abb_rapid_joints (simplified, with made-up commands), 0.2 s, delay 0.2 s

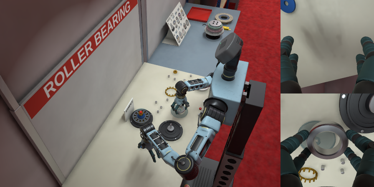R joints 6 23 -44 120 22 -107 -1, 314 -101 108, 0 -1 -100, 61 79 -1, 62, tips 19 -39 131, 19 39 131, -19 39 131, -19 -39 131. L joints 17 75 -34 119 69 -82 14, 375 339 174, 0 0 -100, -92 39 0, 112, tips 19 66 131, 19 -66 131, -19 -66 131, -19 66 131. Torso joints 883. Base. Camera 49 1047 1499, 31 -62 -72, -92 -40 -5
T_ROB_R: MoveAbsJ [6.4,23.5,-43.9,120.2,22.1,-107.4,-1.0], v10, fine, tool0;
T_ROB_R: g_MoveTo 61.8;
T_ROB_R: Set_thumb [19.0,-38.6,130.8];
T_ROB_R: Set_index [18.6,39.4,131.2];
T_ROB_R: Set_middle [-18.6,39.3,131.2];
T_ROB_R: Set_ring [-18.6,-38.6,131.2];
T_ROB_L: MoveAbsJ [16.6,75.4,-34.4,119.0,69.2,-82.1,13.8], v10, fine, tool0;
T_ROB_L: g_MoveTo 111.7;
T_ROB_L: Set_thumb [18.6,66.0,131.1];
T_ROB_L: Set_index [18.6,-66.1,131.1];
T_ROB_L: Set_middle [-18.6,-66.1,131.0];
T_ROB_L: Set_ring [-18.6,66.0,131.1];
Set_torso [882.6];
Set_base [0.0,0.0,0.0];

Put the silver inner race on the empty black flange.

T_ROB_R: MoveAbsJ [15.1,6.3,-52.3,108.0,16.9,-110.9,4.7], v400, fine, tool0;
T_ROB_R: g_MoveTo 46.9;
T_ROB_R: Set_thumb [18.6,-25.0,129.2];
T_ROB_R: Set_index [18.6,17.4,127.5];
T_ROB_R: Set_middle [-18.6,17.4,127.5];
T_ROB_R: Set_ring [-18.6,-17.2,127.5];
T_ROB_L: MoveAbsJ [16.5,75.5,-34.4,119.1,69.3,-82.0,13.8], v10, fine, tool0;
T_ROB_L: Set_thumb [18.6,66.1,131.0];
T_ROB_L: Set_ring [-18.6,66.1,131.0];
Set_base [-0.1,-0.1,0.0];
